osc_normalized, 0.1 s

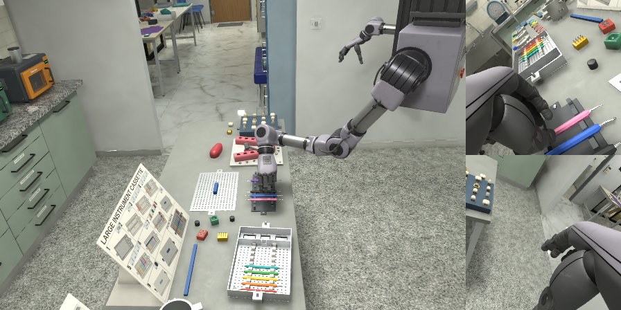R 489 -630 332, 0 0 -100, 100 0 0, 96, tips 15 -12 123, 26 105 124, 5 106 125, -16 106 122, -40 102 103. L 477 336 73, -5 10 -99, 52 -84 -11, 12, tips 15 -34 124, 22 -61 126, 5 -60 125, -11 -40 66, -27 -38 59. Base. Camera -191 1368 946, 53 -68 -50, -81 -58 -8

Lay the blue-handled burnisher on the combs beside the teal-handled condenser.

[0.000, 0.000, 0.000, 0.000, 0.000, 0.000, -1.00, 0.000, 0.000, 0.000, 0.000, 0.000, 0.000, 0.000, 0.000, 0.000, 0.000, 0.000, 0.000, 0.000, 0.000, 0.000, 0.013, -0.019, -0.026, 0.000, 0.000, 0.000, 0.75, 0.000, 0.000, 0.000, 0.000, 0.000, 0.000, 0.000, 0.000, 0.000, 0.000, 0.000, 0.000, 0.000, 0.000, 0.000, 0.000, 0.000, 0.000]
